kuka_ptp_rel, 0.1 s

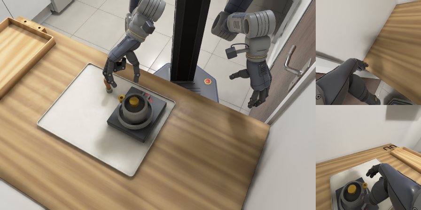R joints 20 21 -30 120 -26 -105 84, 489 -266 164, 52 13 -84, 23 -97 0, 56, tips 15 14 125, 23 82 126, 6 87 126, -10 41 66, -22 39 60. L joints -39 36 31 101 -33 -108 28, 488 121 114, -16 -18 -97, -82 -52 23, 96, tips 15 11 123, 21 -104 125, 4 -104 126, -13 -105 122, -28 -103 103. Torso joints 642. Base. Camera 965 -160 834, -50 0 -87, -1 100 1

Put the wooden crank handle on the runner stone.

R: PTP_REL {A1 3.62, A2 0.79, A3 1.86, A4 0.89, A5 6.25, A6 -0.82, A7 -10.45}
R: GRIP(37.9)
R: SET_index({index_x -0.3, index_y -4.1, index_z 0.0})
R: SET_middle({middle_x 0.0, middle_y -3.6, middle_z 0.1})
